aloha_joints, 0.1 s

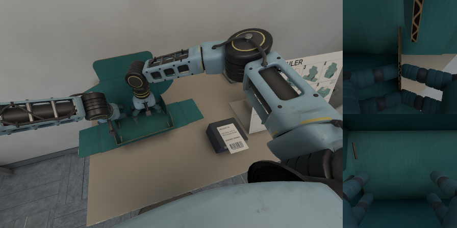R joints 96 17 -112 84 98 -70 -26, 493 -45 62, 0 0 -100, -1 100 0, 83, tips 18 -48 131, 19 50 131, -19 49 131, -19 -49 131. L joints 99 30 -119 105 58 -60 0, 536 98 64, 49 1 -87, -1 100 0, 0, tips 19 7 110, 19 -7 109, -19 -5 105, -19 6 107. Torso joints 676. Base. Head -20 54. Camera 123 -25 566, 54 -20 -82, -34 -94 0
[1.727, 0.522, -2.081, 1.841, 1.012, -1.044, -0.006, 0.00, 0.019, 0.007, 0.110, 0.019, -0.007, 0.109, -0.019, -0.005, 0.105, -0.019, 0.006, 0.107, 1.673, 0.303, -1.954, 1.469, 1.706, -1.227, -0.457, 0.74, 0.018, -0.048, 0.131, 0.019, 0.050, 0.131, -0.019, 0.049, 0.131, -0.019, -0.049, 0.131, 0.676, 0.000, 0.000, 0.000, -0.349, 0.951]

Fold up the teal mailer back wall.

[1.720, 0.519, -2.083, 1.831, 1.019, -1.040, -0.011, 0.00, 0.019, 0.001, 0.104, 0.019, 0.002, 0.102, -0.019, 0.001, 0.104, -0.019, -0.001, 0.102, 1.775, 0.428, -1.923, 1.583, 1.759, -1.304, -0.484, 0.55, 0.018, -0.037, 0.131, 0.019, 0.039, 0.131, -0.019, 0.037, 0.131, -0.019, -0.038, 0.131, 0.676, 0.000, 0.000, 0.000, -0.349, 0.950]
